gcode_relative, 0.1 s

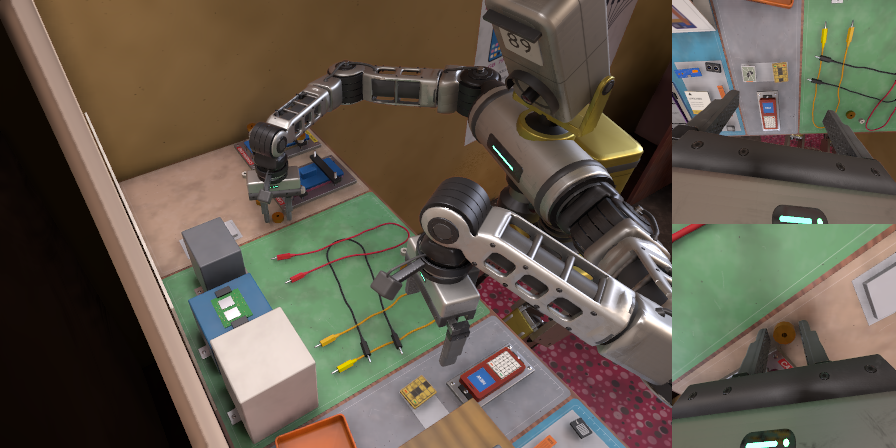R 521 -192 15, 0 0 -100, 99 -12 0, 39. L 380 279 217, 0 0 -100, 0 -100 0, 110. Base. Camera 607 608 794, -19 -67 -71, -96 28 -1

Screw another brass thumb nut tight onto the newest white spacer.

T1 G91 G1 X0.0 Y0.0 Z0.0 A0.0 B0.0 C-0.2 S0.0
